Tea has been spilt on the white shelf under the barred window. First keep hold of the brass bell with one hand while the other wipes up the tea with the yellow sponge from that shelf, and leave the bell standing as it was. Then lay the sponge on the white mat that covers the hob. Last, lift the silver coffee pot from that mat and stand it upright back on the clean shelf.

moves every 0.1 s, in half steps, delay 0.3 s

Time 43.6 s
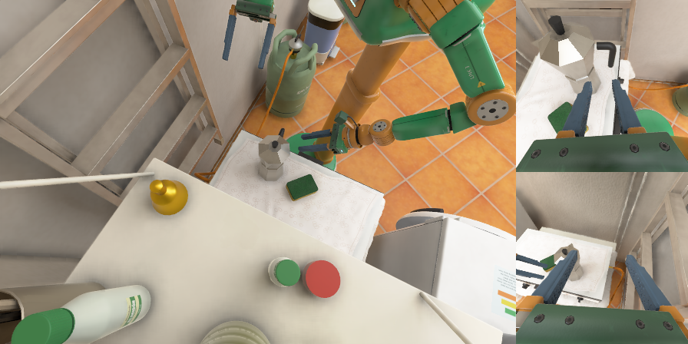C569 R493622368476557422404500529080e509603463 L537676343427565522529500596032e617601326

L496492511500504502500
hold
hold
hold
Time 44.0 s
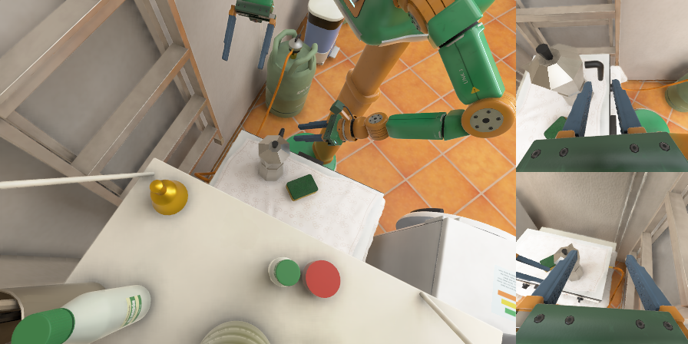C569 R493622368476557422404500529080e509603463 L534671348429564528537500593032e609596316

L493508505
L483518509500498502500
L467532511
L456544517
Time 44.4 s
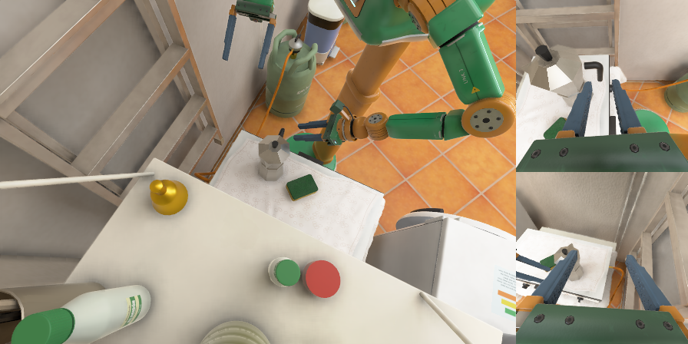C569 R493622368476557422404500529080e509603463 L534672348429564529537500593032e609596316

L452544518
L458538517
L472530513498498500500
L483520509
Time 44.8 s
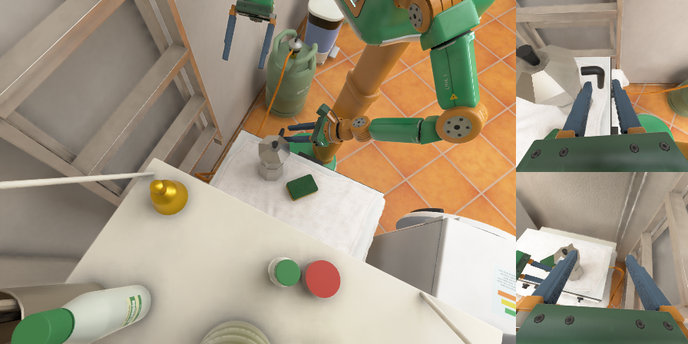C569 R493622368476557422404500529080e509603463 L525680351428563529537500593032e602605317

L493510505
hold
hold
L502500500500500500468
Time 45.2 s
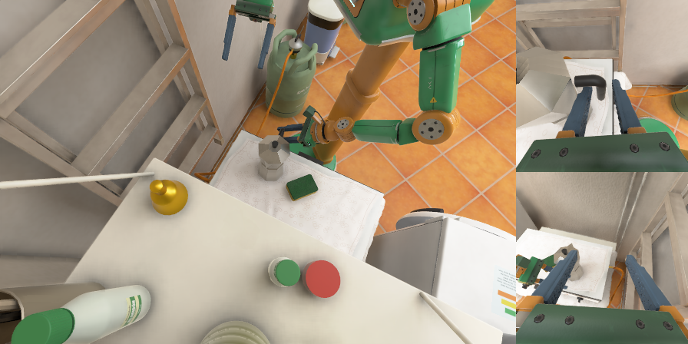C569 R493622368476557422404500529080e509603463 L519685354428563528536500593032e596612320

hold
hold
hold
L503500506504500497500
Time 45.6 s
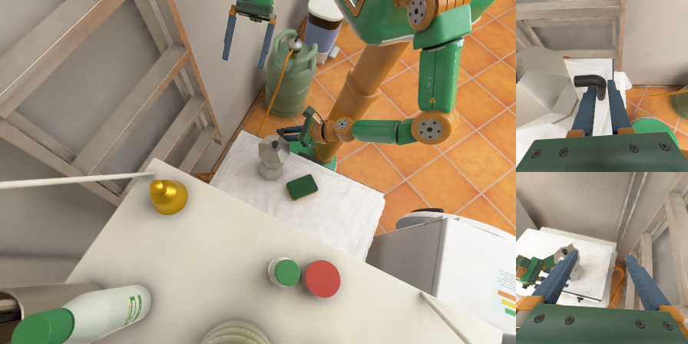C569 R493622368476557422404500529080e509603463 L519685353428563527536501593014e595612320

hold
hold
hold
L503494504
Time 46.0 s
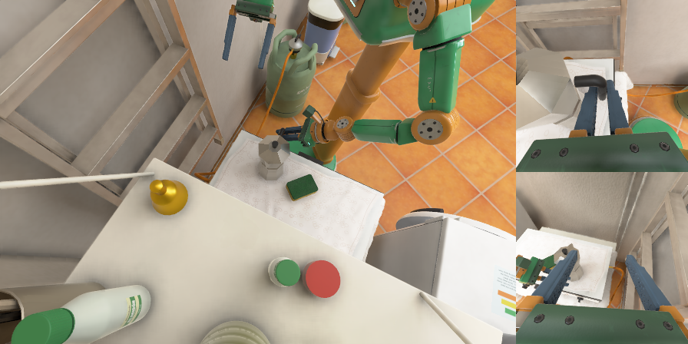C569 R493622368476557422404500529080e509603463 L519685353427563526536502593014e595612320

L503482504502500500500
L502464500500500500500
L498442490494500503500
L500424478491500506500
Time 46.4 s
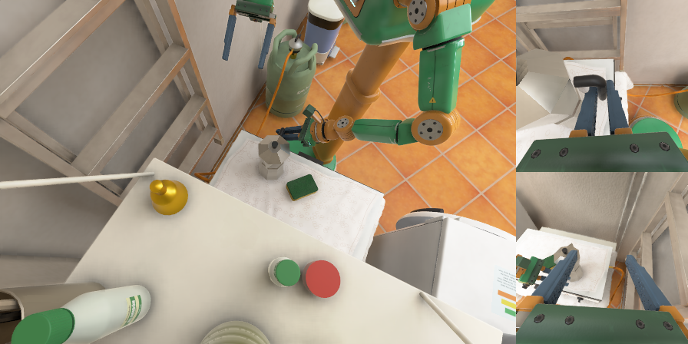C569 R493622368476557422404500529080e509603463 L519684353428564527536502593013e595611319

L500412465491500506500
L498404452
L496408440495500505500
L495412434
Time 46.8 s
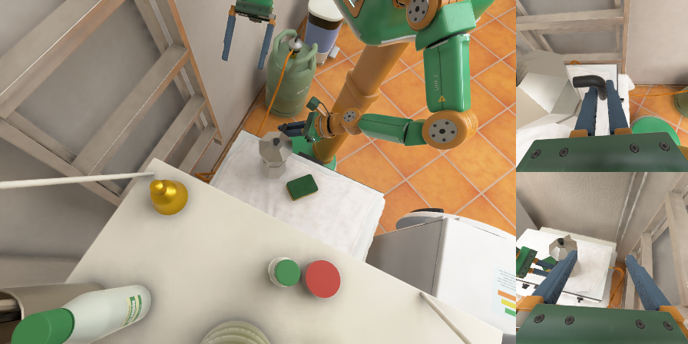C569 R493622368476557422404500529080e509603463 L519672349428565524535504594013e593602312

L493414434
L490410441
L489404447494498503500
L489400455
